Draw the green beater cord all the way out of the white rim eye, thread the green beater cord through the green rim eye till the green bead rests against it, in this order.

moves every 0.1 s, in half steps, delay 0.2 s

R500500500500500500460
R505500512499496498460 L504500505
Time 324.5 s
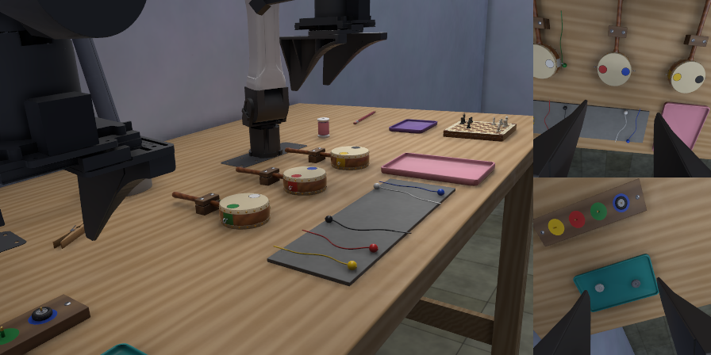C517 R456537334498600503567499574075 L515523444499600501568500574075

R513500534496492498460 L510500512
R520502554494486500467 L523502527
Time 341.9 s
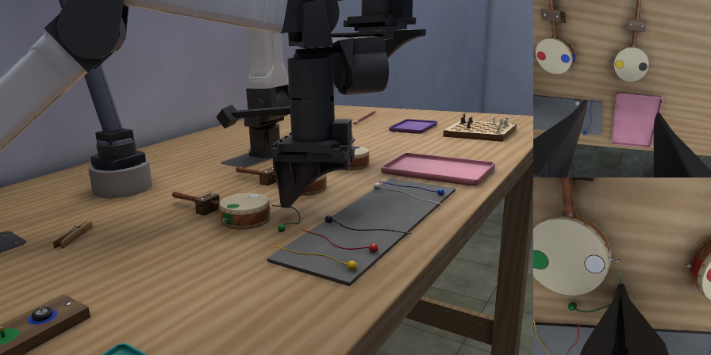C517 R503560417501600501533498595000 L536524466499600501567500574075

R487484438521524490500
R472484442524524488500
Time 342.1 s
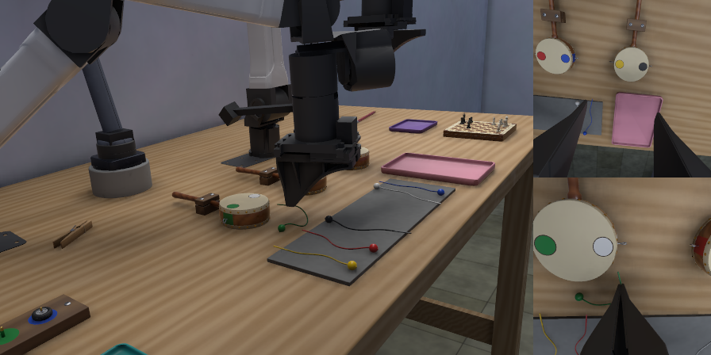C517 R505558411505600508538491592000 L536524466499600501567500574075

R464484452524522485500
R450490463521520485500
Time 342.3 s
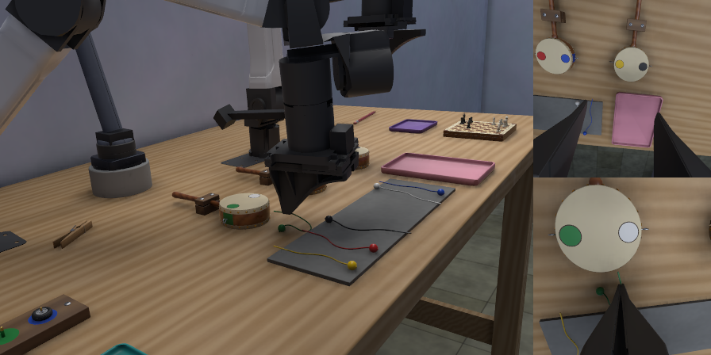C517 R502558405508599514546484588000 L536524466499600501567500574075

R441496477517518489500
R449498496510512494500
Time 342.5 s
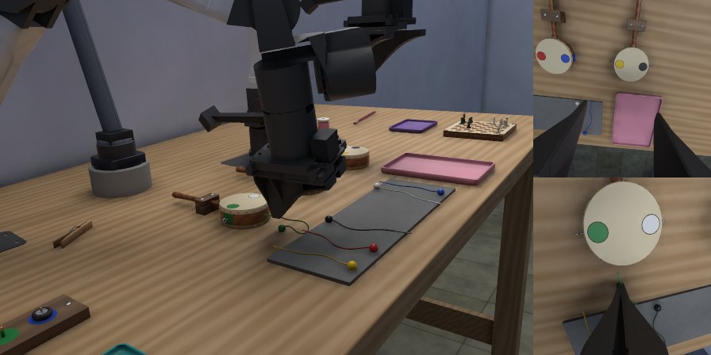C517 R499557400515597520551475583000 L536524466499600501567500574075

R464498510
R476498512
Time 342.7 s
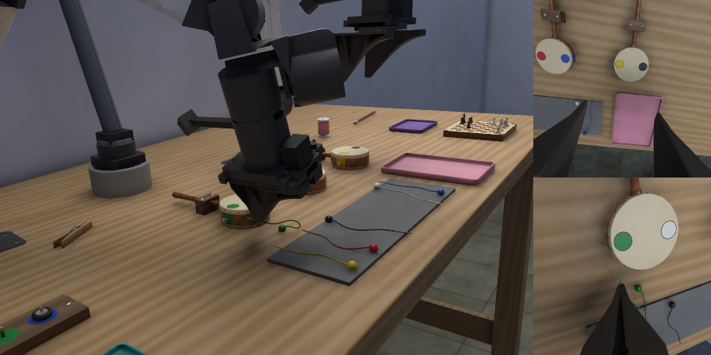C517 R493558398519595524554469578000 L536524466499600501567500574075

R481496511
hold
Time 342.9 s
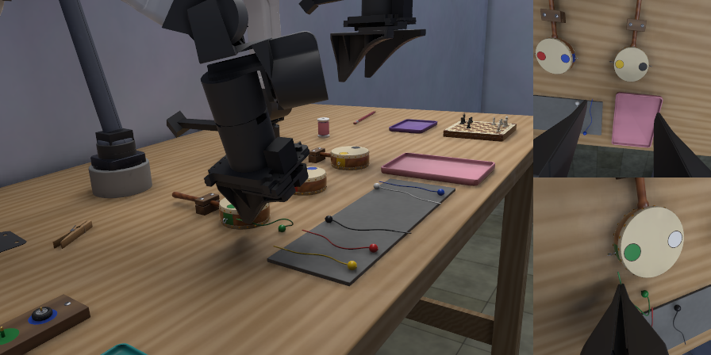C517 R490558399519595524555469578000 L536524466499600501567500574075

hold
hold
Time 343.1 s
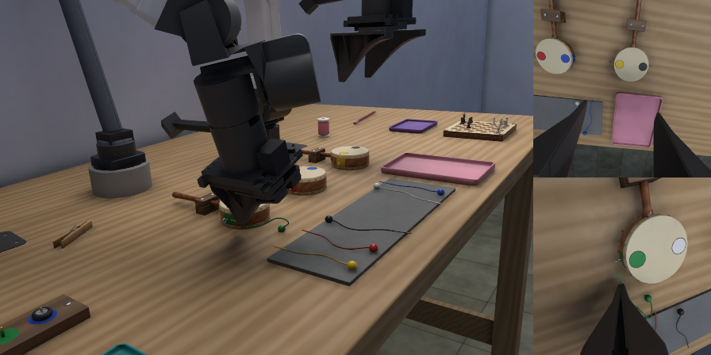C517 R488558400519595524555469577000 L536524466499600501567500574075

hold
hold
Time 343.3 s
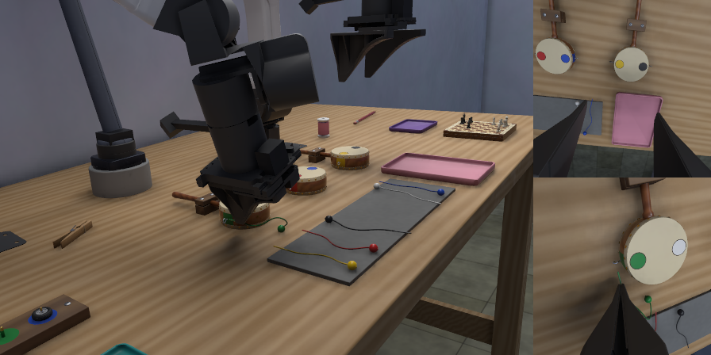C517 R488558400519595524555469577000 L536524466499600501567500574075

hold
hold
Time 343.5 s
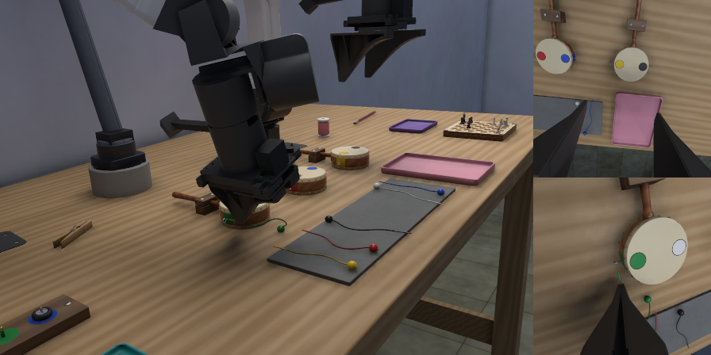C517 R488558400519595524555469577000 L536524466499600501567500574075

hold
hold
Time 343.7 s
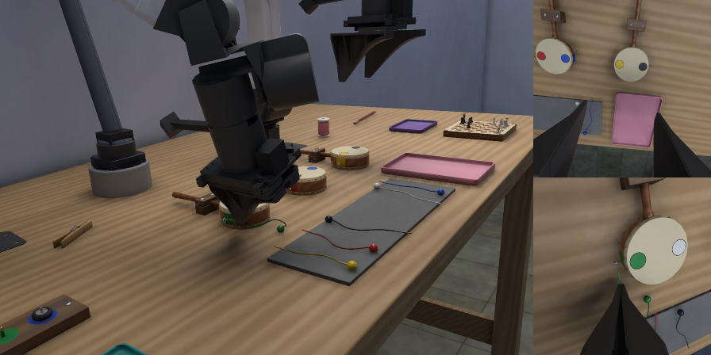C517 R488558400519595524555469577000 L536524466499600501567500574075

hold
hold
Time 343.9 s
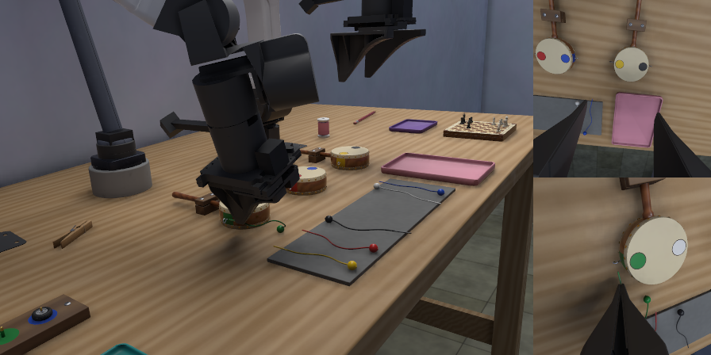C517 R488558400519595524555469577000 L536524466499600501567500574075

hold
R497496508
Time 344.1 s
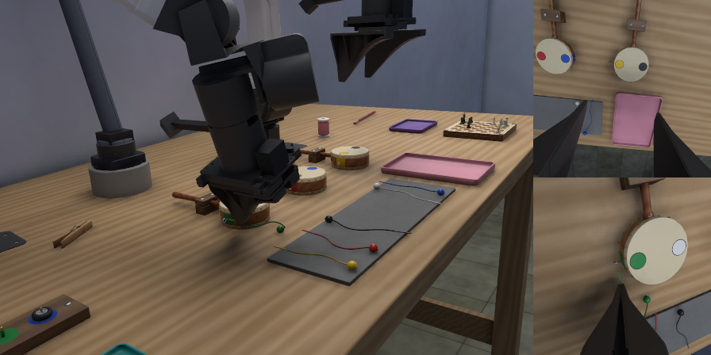C517 R488558400519595524555469577000 L536524466499600501567500574075

R495498510
R493500511500498500500
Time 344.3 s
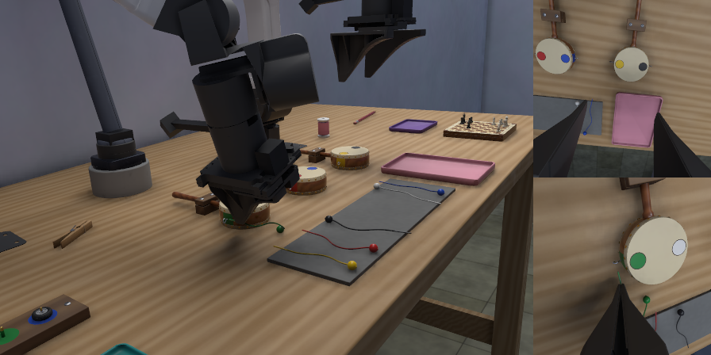C517 R488558400519595524555469577000 L536524466499600501567500574075

R495498510
R497498508
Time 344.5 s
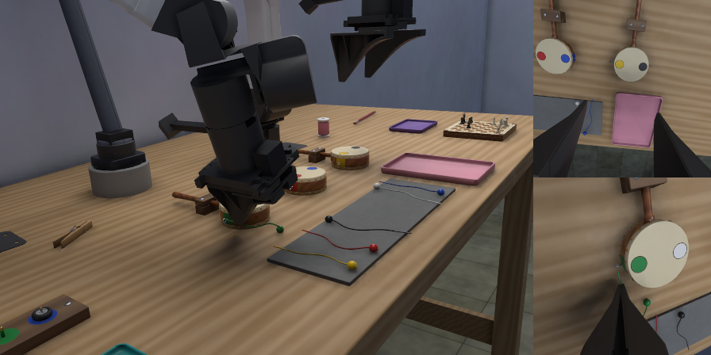C517 R488559401519595525555469577000 L536524466499600501567500574075

hold
hold
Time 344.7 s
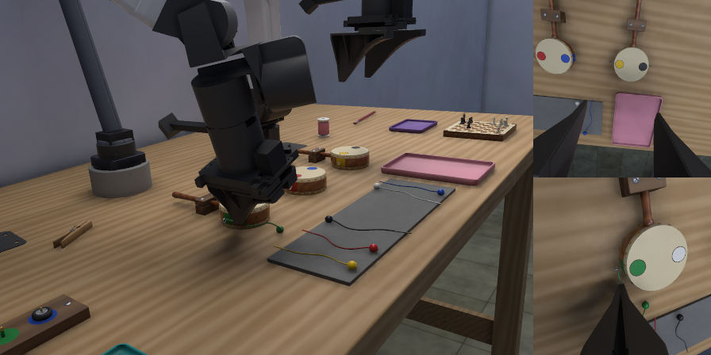C517 R487559401519595525555469578000 L536524466499600501567500574075

hold
hold
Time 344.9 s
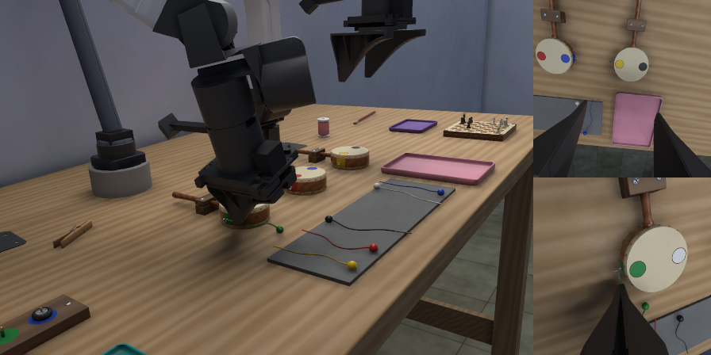C517 R487559401519595525555469578000 L536524466499600501567500574075

hold
hold
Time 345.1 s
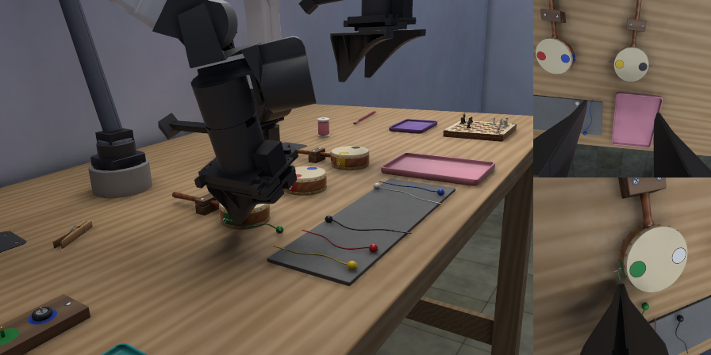C517 R487559401519595525555469578000 L536524466499600501567500574075

hold
hold
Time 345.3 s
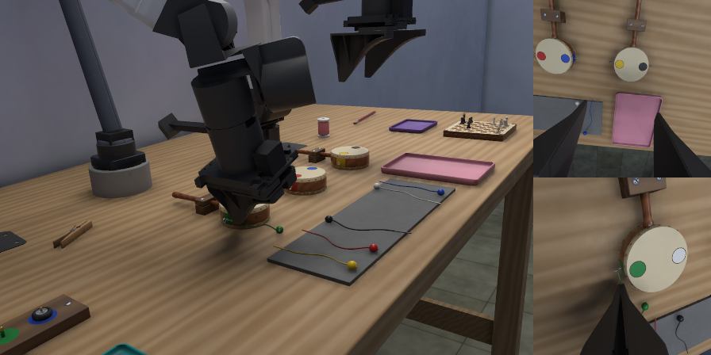C517 R487559401519595525555469578000 L536524466499600501567500574075

hold
hold
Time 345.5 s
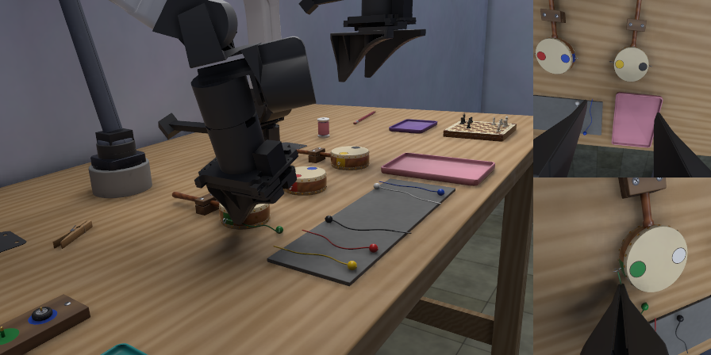C517 R487559401519595525555469578000 L536524466499600501567500574075

hold
R496498501
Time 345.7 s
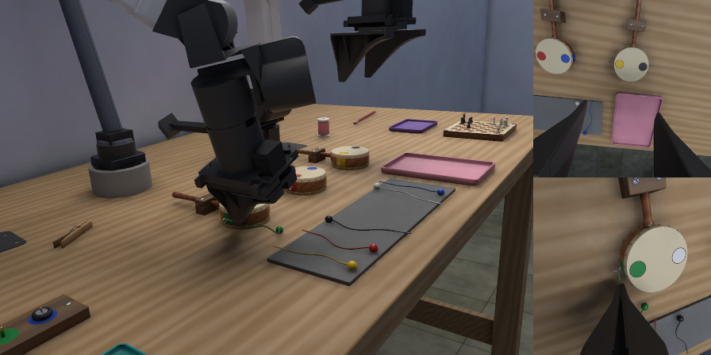C517 R487559401519595525555469578000 L536524466499600501567500574075

hold
R496498501
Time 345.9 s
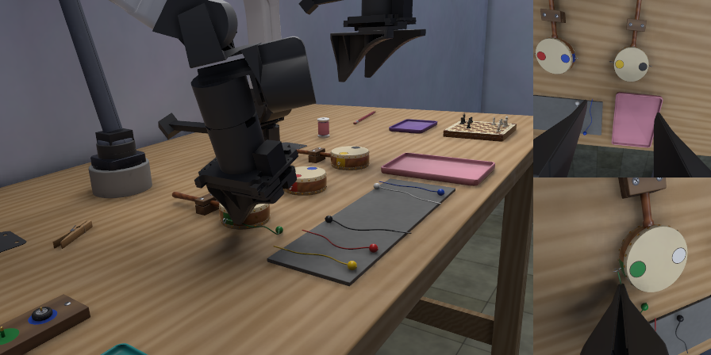C517 R487559401519595525555469578000 L536524466499600501567500574075

R498496501499502498500
hold
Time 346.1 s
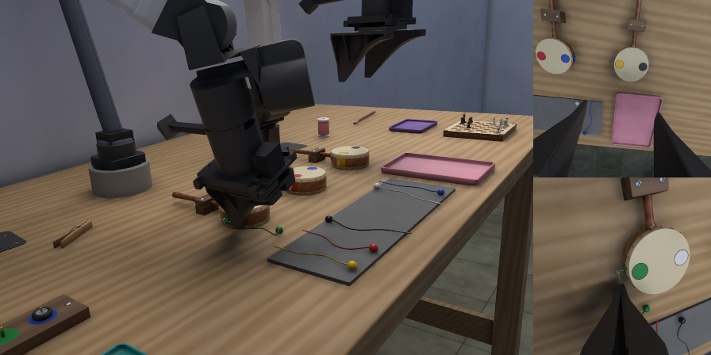C517 R487559401518595525555469578000 L536524466499600501567500574075

hold
hold
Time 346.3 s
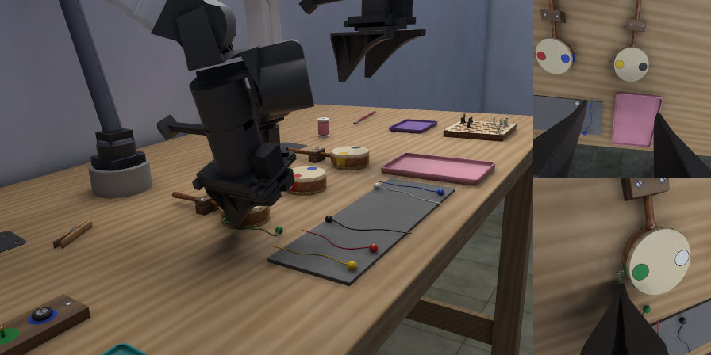C517 R487560401518595525555469577000 L536524466499600501567500574075

hold
hold
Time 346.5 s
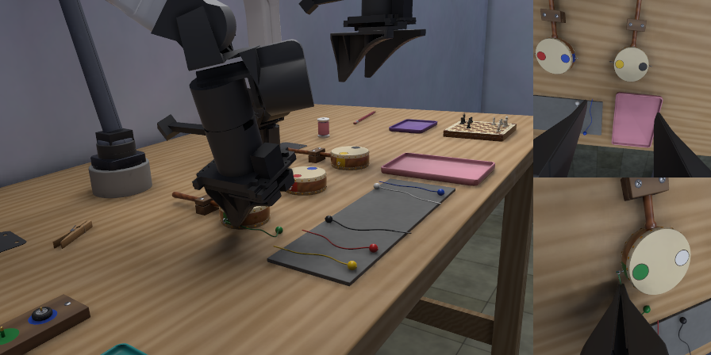C517 R487560401518595525556470577000 L536524466499600501567500574075

hold
hold
